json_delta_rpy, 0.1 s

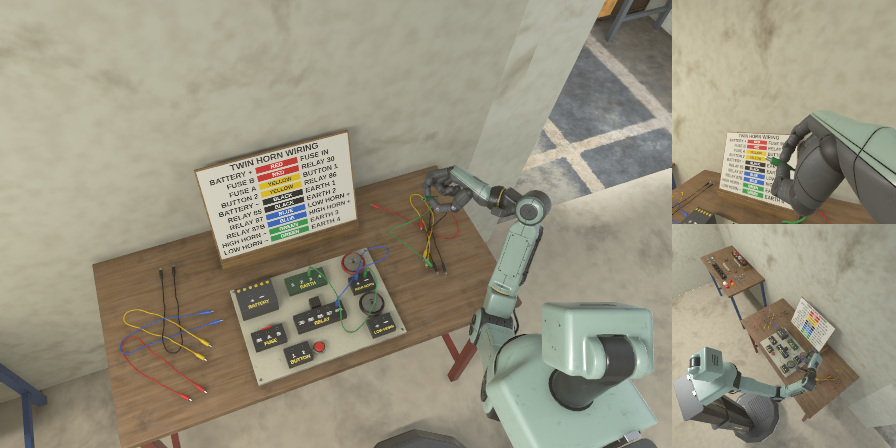R 618 -83 452, 22 74 -63, 93 3 36, 0, tips 23 43 129, 27 65 131, 8 54 76, -14 52 67. Base. Camera -84 447 1574, 52 -21 -83, -33 -94 3

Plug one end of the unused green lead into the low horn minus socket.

{"arm": {"position": {"x": -9.5, "y": 1.6, "z": -20.8}, "rotation": {"roll": -4.7, "pitch": 0.6, "yaw": -1.5}}}
